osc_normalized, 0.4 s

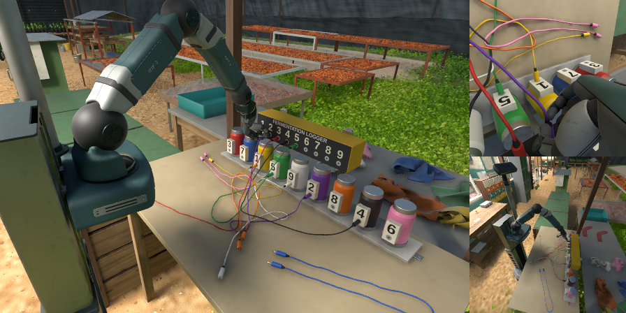R 672 179 1074, 74 -35 -58, -14 76 -63, 2, tips 18 35 107, 18 59 108, 6 43 74. Base. Camera 5 -672 1540, 46 76 -46, 85 -52 0

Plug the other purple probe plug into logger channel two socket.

[0.019, 0.002, -0.001, 0.000, 0.000, 0.000, 1.00, 0.006, 0.043, -0.025, 0.016, -0.060, -0.028, 0.002, -0.002, -0.029, 0.000, 0.000, 0.000]
